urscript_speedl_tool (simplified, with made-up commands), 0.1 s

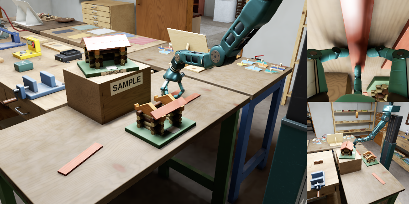R 87 641 1378, -16 97 -19, 34 -13 -93, 47, tips 0 -31 139, 27 16 138, -27 16 138. Base. Camera 648, 0 44 90, 100 -1 0

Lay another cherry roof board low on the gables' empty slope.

speedl(in_tool([-0.002, 0.000, 0.009, 0.00, 0.00, 0.00]), a=5)
rq_move(195)
set_thumb([0.000, -0.026, 0.015])
set_index([0.036, 0.021, 0.009])
set_middle([-0.035, 0.018, 0.008])
set_base([0.000, 0.000, 0.00])
